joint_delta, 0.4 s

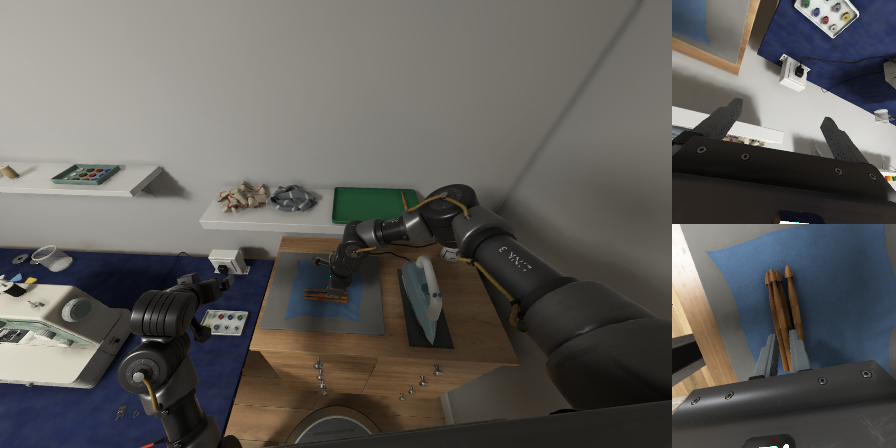R joints 78 5 -123 78 -39 -3 -98, 517 -19 923, 4 26 -97, 99 -15 0, 17. L joints 1 -8 19 139 -32 -93 21, 467 308 1108, 69 15 -71, -21 98 1, 110. Torso joints 945. Base. Head -5 45. Camera 132 -7 1644, 70 -6 -71, -9 -100 0

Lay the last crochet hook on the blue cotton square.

R525509512533481500518500 L500500500500499500501500
